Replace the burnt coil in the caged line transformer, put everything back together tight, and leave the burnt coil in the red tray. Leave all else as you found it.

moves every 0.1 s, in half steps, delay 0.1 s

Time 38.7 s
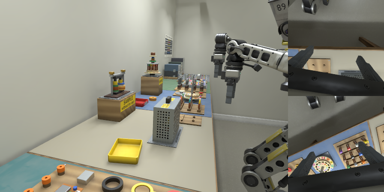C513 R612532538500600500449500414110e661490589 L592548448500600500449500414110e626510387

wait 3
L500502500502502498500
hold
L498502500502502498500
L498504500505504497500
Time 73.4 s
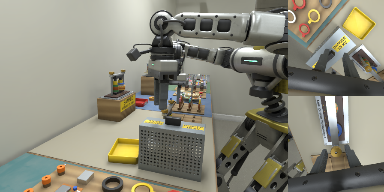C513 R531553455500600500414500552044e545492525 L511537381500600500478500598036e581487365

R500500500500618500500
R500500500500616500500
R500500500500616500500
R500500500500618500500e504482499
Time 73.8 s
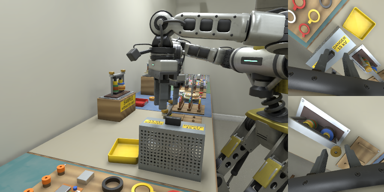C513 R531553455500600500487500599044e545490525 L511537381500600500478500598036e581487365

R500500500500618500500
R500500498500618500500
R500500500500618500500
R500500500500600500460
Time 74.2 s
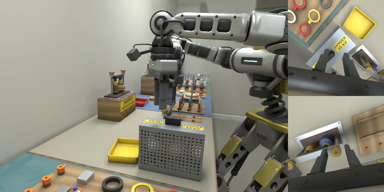C513 R531553455500600500561500579044e546487524 L511537381500600500478500598036e581487365

R500500500500516500460
R500500500500430500474
R500500500500390500500
R500500500500382500500e498508502
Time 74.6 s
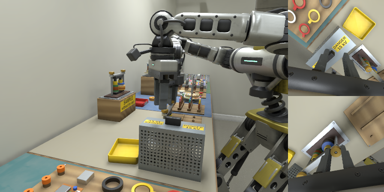C513 R531553455500600500556500583025e545488525 L511537381500600500478500598036e581487365

R500500500500382500500
R500500500500382500500
R500498500500382500500
R500498500500382500500
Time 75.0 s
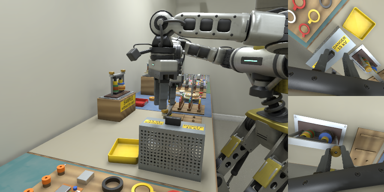C513 R531553455500600500469500595025e545491525 L511537381500600500478500598036e581487365

R500498500500382500500
R500498500500384500500
R500498500500384500500e500502500
R500498500500382500500
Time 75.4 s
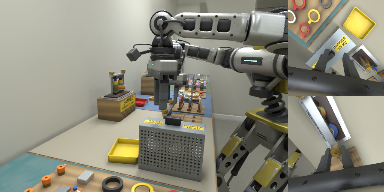C513 R531553455500600500407500536025e544493525 L511537381500600500478500598036e581487365

R500498498500382500500
R500498498500382500500
R500498498500382500500
R500498500500382500500
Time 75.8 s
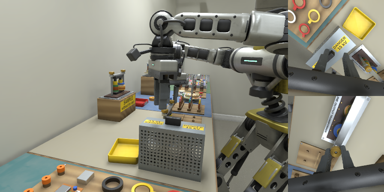C513 R531553455500600500420500440025e544495525 L511537381500600500478500598036e581487365

R500498500500382500500
R500498500500382500500e500500500
R502498500500382500500
R502498500500382500500
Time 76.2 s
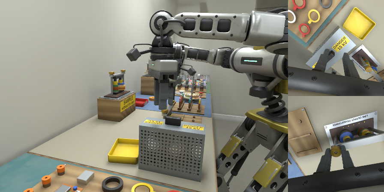C513 R530553455500600500498500400025e544496525 L511537381500600500478500598036e581487365

R502498500500382500500
R502498500500382500500
R502498500500384500500
R502498500500392500500
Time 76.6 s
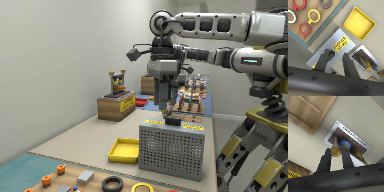C513 R531553455500600500577500436025e544498526 L511537381500600500478500598036e581487365

R502498500500432500500
R500498500500476500500
hold
hold
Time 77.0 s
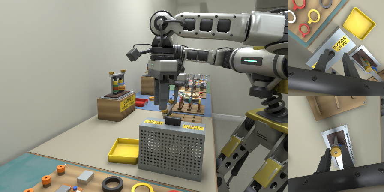C513 R531553455500600500592500462025e544499526 L511537381500600500478500598036e581487365

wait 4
R500496500
hold
hold
R500496500500550500519e502488502
R500496500500600500500
R502498502500616500500
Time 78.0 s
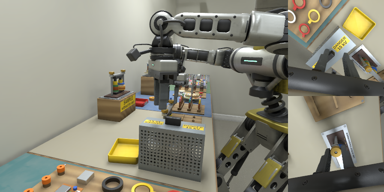C513 R530553455500600500579500439044e544497526 L511537381500600500478500598036e581487365

R500500500500616500500 L500500500
R500500500500618500500
R500502500500618500500
R500502500500618500500e502486500
